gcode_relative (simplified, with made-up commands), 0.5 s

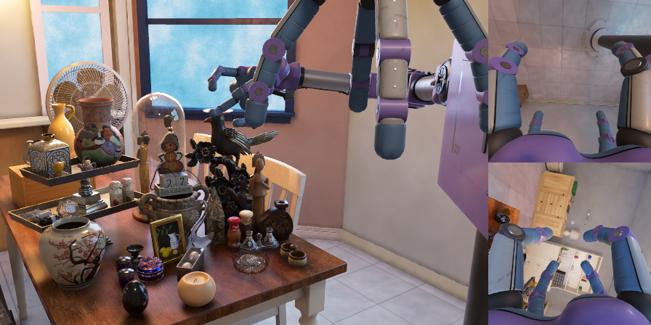R 591 -368 496, 43 88 -21, 58 -9 81, 86, tips 0 -57 178, 49 0 177, 0 49 177, -49 0 177. L 329 363 593, 0 0 -100, 0 -100 0, 195, tips 0 110 179, 110 0 179, 0 -110 179, -110 0 179. Camera 393 825 666, 12 -96 -26, -99 -12 0

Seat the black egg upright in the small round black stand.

T1 G91 G1 X41.1 Y29.3 Z-20.2 A23.0 B-1.3 C-11.5 S92.0
T1 M100 (thumb) 0.0 -6.9 2.6
T1 M100 (index) 20.1 0.0 5.5
T1 M100 (middle) 0.0 20.1 5.5
T1 M100 (ring) -20.1 0.0 5.5
